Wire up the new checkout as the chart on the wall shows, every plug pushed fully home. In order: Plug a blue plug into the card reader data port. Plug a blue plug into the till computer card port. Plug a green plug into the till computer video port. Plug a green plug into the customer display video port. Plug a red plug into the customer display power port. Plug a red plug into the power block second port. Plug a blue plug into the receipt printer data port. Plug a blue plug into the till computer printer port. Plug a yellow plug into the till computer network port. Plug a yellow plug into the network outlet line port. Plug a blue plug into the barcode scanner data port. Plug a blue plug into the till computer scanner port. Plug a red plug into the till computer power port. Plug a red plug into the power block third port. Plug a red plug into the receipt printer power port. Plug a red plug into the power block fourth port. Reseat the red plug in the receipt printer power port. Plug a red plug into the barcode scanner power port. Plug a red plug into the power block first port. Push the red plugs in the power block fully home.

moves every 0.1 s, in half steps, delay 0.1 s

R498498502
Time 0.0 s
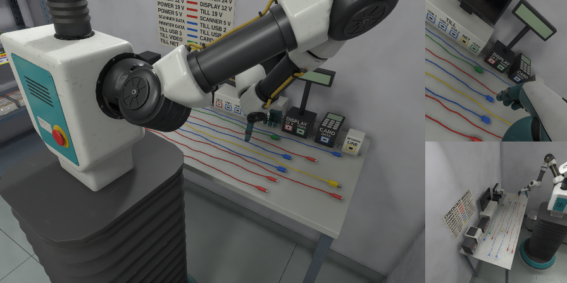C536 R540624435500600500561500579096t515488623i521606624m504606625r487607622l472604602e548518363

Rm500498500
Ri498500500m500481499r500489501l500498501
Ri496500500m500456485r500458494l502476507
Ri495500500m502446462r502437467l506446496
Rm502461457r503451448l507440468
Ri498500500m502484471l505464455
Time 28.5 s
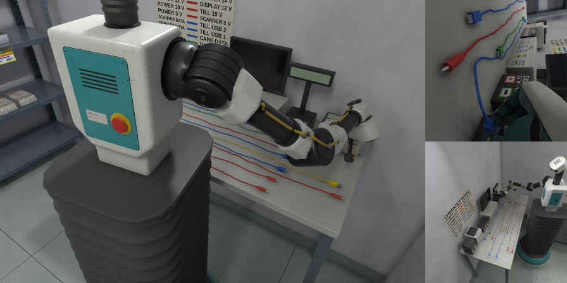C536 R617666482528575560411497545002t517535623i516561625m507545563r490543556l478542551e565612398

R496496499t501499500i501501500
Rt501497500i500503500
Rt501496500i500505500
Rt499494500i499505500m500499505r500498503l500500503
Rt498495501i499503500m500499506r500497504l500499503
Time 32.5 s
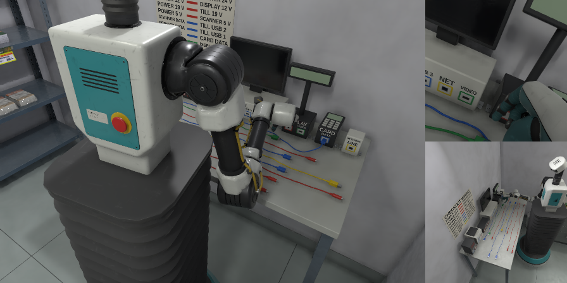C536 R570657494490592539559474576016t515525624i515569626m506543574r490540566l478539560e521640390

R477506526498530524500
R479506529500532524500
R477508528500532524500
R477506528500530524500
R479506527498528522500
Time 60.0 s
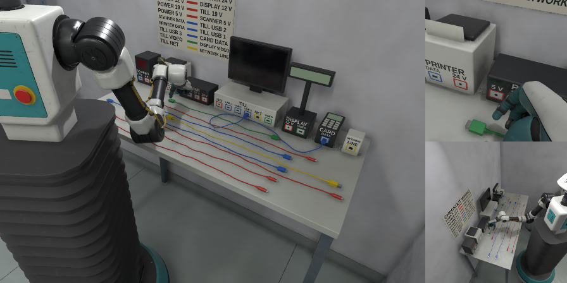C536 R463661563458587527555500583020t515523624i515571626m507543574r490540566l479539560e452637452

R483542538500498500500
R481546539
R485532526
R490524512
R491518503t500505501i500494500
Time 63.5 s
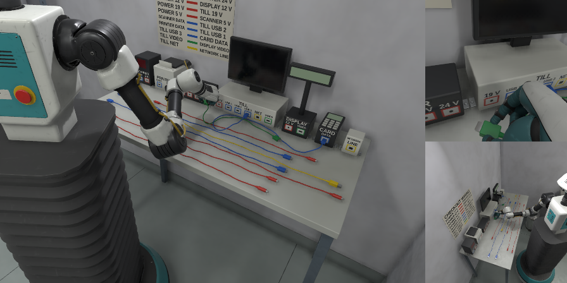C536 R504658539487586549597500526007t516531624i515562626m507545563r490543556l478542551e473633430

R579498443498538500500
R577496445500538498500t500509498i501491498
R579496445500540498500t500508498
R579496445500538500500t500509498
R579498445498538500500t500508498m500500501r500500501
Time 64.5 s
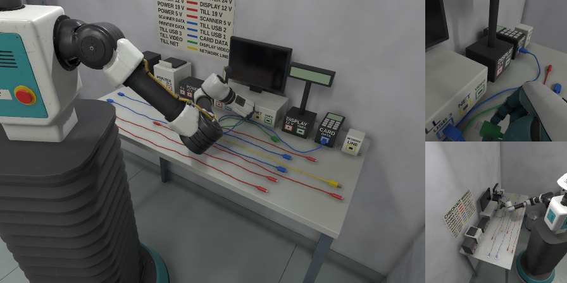C536 R543658512519586547593500464008t516530624i515562626m507545563r490543557l478542551e496617419

R572496452498534500500
R554496461500528500500
R526494480
R505496495
hold
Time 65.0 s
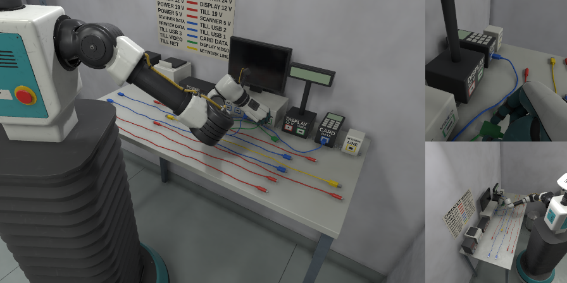C536 R557658503528587542583500445008t516530624i515562626m507545563r490543557l478542551e503608419

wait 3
R498496502
hold
hold
R498498502
hold
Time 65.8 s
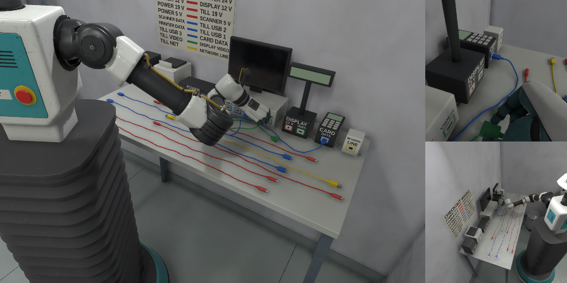C536 R557658503528587541583500445008t516530624i515562626m507545563r490543557l478542551e502609419

hold
hold
hold
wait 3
R509514516498498500500
R521532532496496499500
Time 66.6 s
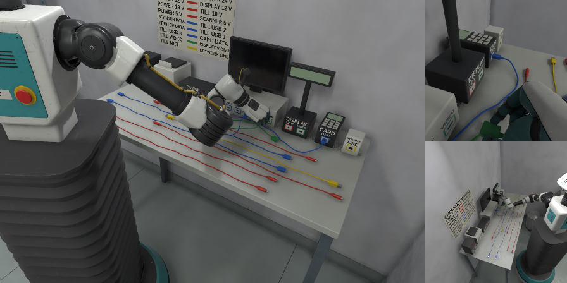C536 R558659504528587541584499445008t516530624i515562626m507545563r490543557l478542551e501611420

R521538540i502490497
R518530536498498500500t500510497i502488496
R516518527498498500500t500512496i502486495r500500499
R511508520t500514496i502485495m500500499
R506502511t500513497i502488496
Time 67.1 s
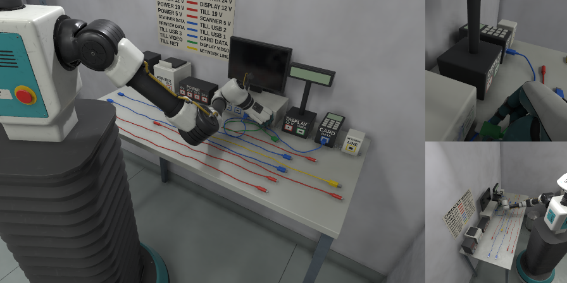C536 R563666512526588540585499447008t516530624i515561626m507545563r490543556l478542551e493619432

Rt500509498i501492498
hold
Rm500500501
hold
hold
R500496502505502497500
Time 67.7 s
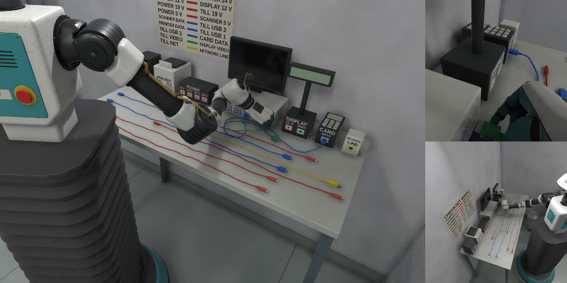C536 R563666513526588540585499447008t516530625i515561626m507545563r490543556l478542551e492620434

R499496504509502495500
R501496506507502495500
R501496506
R503496507
R501496506
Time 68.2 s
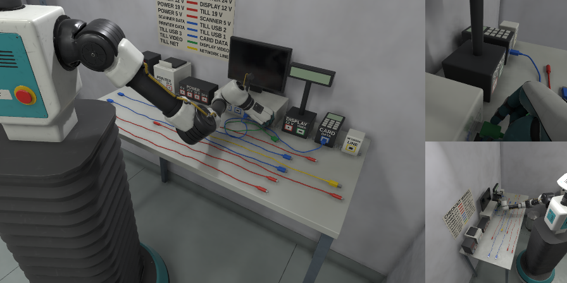C536 R564666514529586543584498446008t516530625i515561626m507545563r490543556l478542551e492620435

hold
Rt502510497i502489496
R500496502t502512497i502488496
Rt502513496i502486495m500500499
Rt503515496i503485495
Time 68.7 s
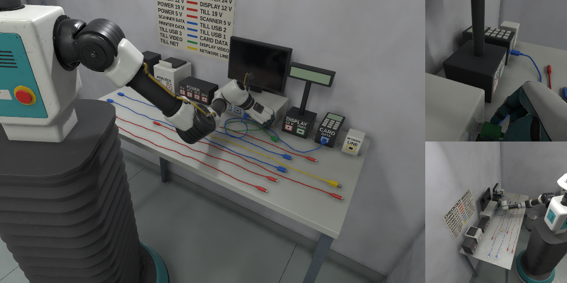C536 R564666514529586543584498446007t515530624i515561625m507545563r490543556l478542551e491620436

R499496504502502500500t504524491i504476490m499500500r500500501l500500501
R499498506502508498500t505533486i506468484
R498496510504510499500i502467483r499500500
R498494514502510500500t508530487i498466482
R500494510500508500500t511528489i503469485l500500499
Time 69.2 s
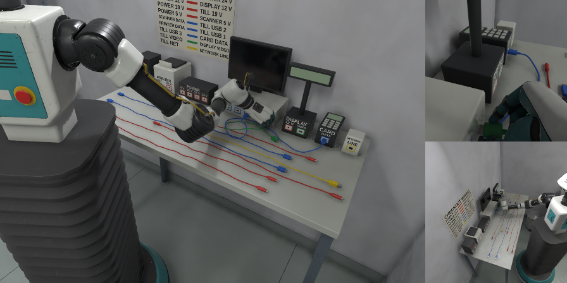C536 R565666515532585542581499441005t510532624i517561626m506545563r490543557l478542552e490621439

R501492508t513530487i505469484r500500499
R501498508t514532486i506467483
R501504508
R500508510i506468484
R500506510
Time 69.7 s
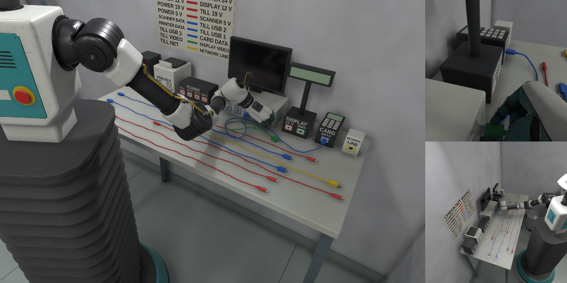C536 R565666515533585541579499439005t510532624i515561625m506545563r490543556l478542551e489621441

R500500510
R502494513t515532486
R502490513
hold
R502498513t516532485
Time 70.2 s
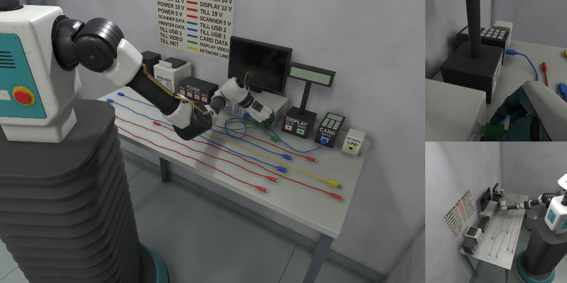C536 R565665515533585541579499439005t510533624i516561625m506545563r490543556l478542551e489621441

R502506513
R502508513
hold
R504502511t507531486
R506498511
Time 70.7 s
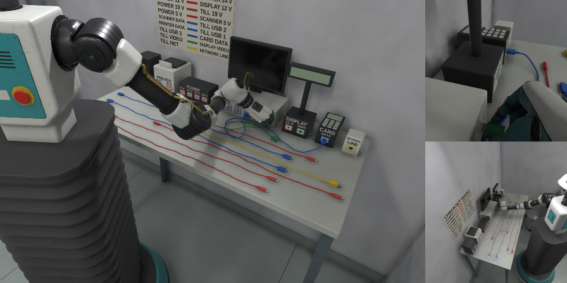C536 R565666516533585542579499439006t519532624i515561625m506545563r490543556l478542551e489621442

hold
hold
R504500511
hold
hold
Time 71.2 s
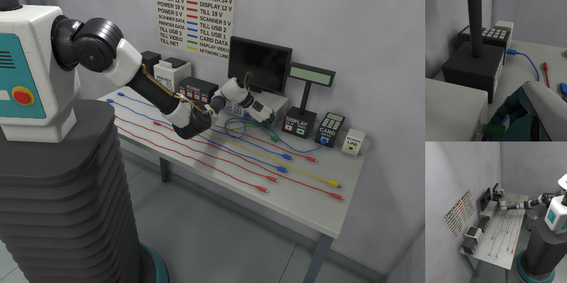C536 R565666516533585541579499439006t517532624i515561625m506545563r490543556l478542551e489621442

R501498506t504517495i503483494
R498498502t501500500i500499500
R498498500t500498500i500502500
R496498499t501497500i500504500
R493498495500498502500t500496500i500505500m500500502r500499502l500499501
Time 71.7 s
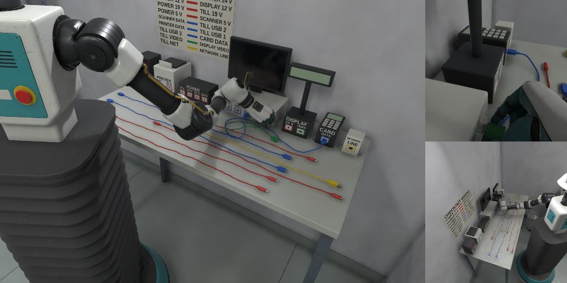C536 R565666516533585542580499440010t517529624i515563626m506545563r490543556l478542551e489621441

R488498486498496502500t499497500m500499505r501497503l501497503
R489498482498494502500t498498500m500499504r500498506l501498505
R489498482498492502500t498500500m500499507r500499504
R489500482497492504500m500500505
R489500482497492504500m500500505r500500502l500501503
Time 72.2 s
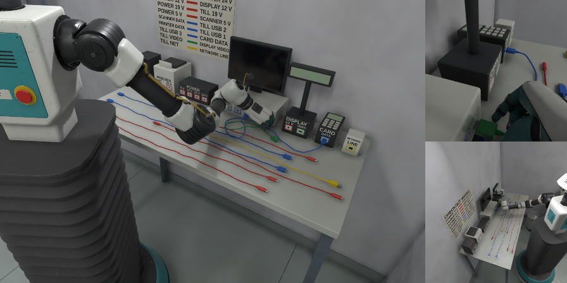C536 R563667513529586542582499443014t515526624i515568626m506543570r490540561l478539556e491621435

R492498488r500500502
Rr500500502l501500502
Rm500501501r500500502l501500501
Rt500505500i500494500r500500503l501499502
Rr500500502
